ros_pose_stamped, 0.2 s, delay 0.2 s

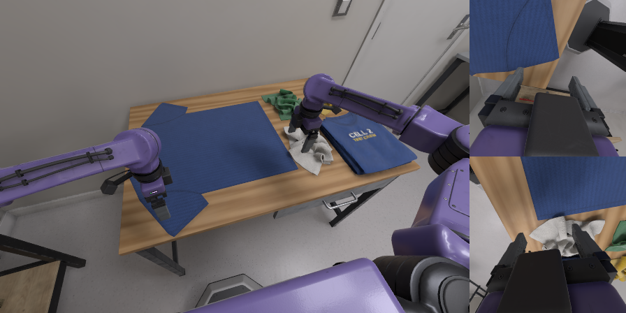R 537 -366 972, 0 0 -100, 100 4 0, 94. L 405 131 977, -11 7 -99, -98 -18 9, 94. Base. Head -14 52. Camera 123 -18 1489, 60 -15 -79, -24 -97 0
right_pose: {position: {x: 0.5374, y: -0.3660, z: 0.9722}, orientation: {x: -0.694, y: -0.720, z: -0.001, w: 0.002}}
right_gripper: {position: 0.0940}
left_pose: {position: {x: 0.4052, y: 0.1312, z: 0.9767}, orientation: {x: 0.766, y: -0.640, z: -0.063, w: 0.009}}
left_gripper: {position: 0.0940}
base: {forward: 0.0000, left: 0.0000, turn_left: 0.000}
head: {pan: -0.244, tilt: 0.907}

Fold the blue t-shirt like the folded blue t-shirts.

right_pose: {position: {x: 0.5373, y: -0.3663, z: 0.9718}, orientation: {x: -0.694, y: -0.720, z: -0.001, w: 0.002}}
left_pose: {position: {x: 0.3964, y: 0.1310, z: 0.9716}, orientation: {x: 0.723, y: -0.691, z: -0.001, w: 0.002}}
